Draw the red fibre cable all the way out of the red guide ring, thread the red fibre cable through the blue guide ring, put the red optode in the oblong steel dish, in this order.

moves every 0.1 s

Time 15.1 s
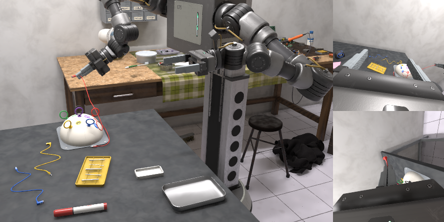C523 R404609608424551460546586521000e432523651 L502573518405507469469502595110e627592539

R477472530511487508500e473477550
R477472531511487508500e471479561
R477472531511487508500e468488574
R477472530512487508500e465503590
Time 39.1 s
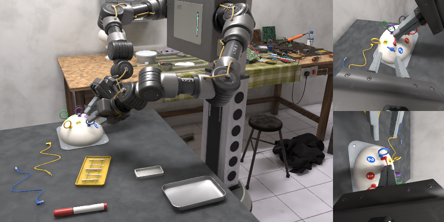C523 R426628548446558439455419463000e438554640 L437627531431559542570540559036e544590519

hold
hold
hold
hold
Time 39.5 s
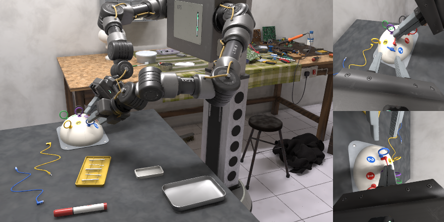C523 R426628548446558439455419463000e438554640 L437627531431559542570540559036e544590519

hold
hold
hold
hold
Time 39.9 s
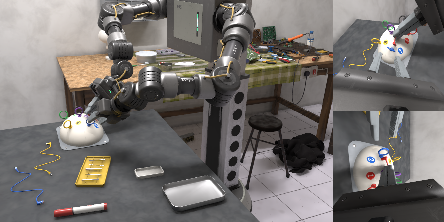C523 R426628548446558439455419463000e438554640 L437627531431559542570540559036e544590519

hold
hold
hold
hold
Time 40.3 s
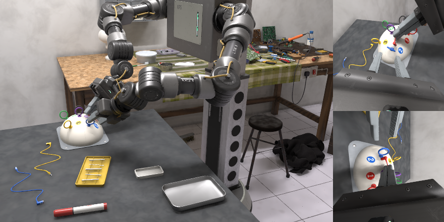C523 R426628548446558439455419463000e438554640 L437627531431559542570540559036e544590519

hold
hold
hold
hold
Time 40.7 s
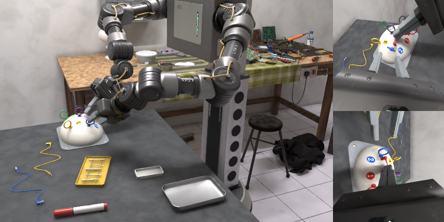C523 R426628548446558439455419463000e438554640 L437627531431559542570540559036e544590519

hold
hold
hold
hold
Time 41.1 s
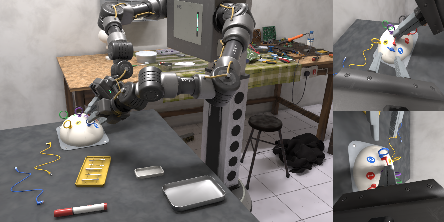C523 R426628548446558439455419463000e438554640 L437627531431559542570540559036e544590519

hold
hold
hold
hold
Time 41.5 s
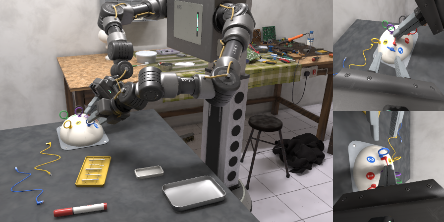C523 R426628548446558439455419463000e438554640 L437627531431559542570540559036e544590519

R500500498500502503500 L499501501501502499497
R501499496500505506500e511512491 L499502501501504497500
R502500493500506507500e515517489 L497502501502507496500e482481498
R502501493500505506500e516516490 L497503501502509495500
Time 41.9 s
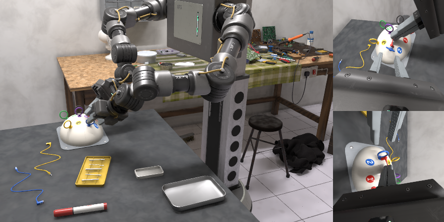C523 R427628546439554442458416465000e442558637 L437628532435560547575537555033e539586519

R502502493499504505500e515514490 L496504501502509494500e471472501
R502503492499504504500e515513491 L496504503502509494500e468469502
R502503492500503503500e514513492 L496503502502509494500e466465506
R503503492500502503500e512512494 L497503501502509494500e464466511
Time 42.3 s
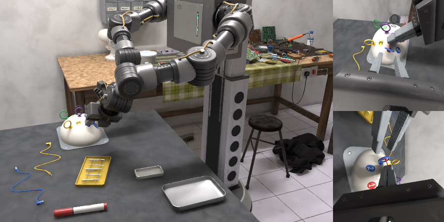C523 R428629542433550446462413468000e448564633 L435630533449563558585527544033e526574520

R503503493e509510496 L497504501502508494500
R502502494e506508498 L497505503501506495497
R501501497 L496504504
L497505505500501499500e496498502
